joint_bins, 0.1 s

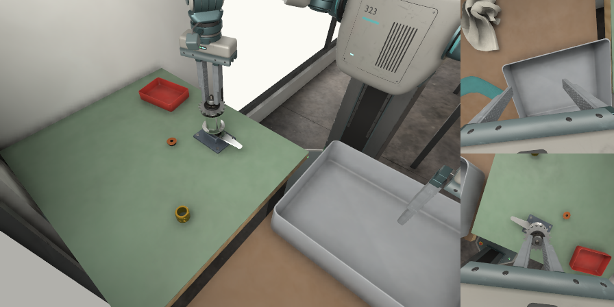R joints 104 44 -92 109 -78 94 -138, 566 -221 1011, 1 0 -100, 40 -92 0, 25. L joints 106 61 -92 110 -79 98 -130, 542 365 1022, 0 0 -100, 0 -100 0, 128. Torso joints 647. Base. Camera 927 256 1459, -44 -49 -75, -74 67 -1

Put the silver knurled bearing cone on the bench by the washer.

128 128 128 128 128 128 128 0 128 128 128 128 128 128 128 255 128 128 128 128
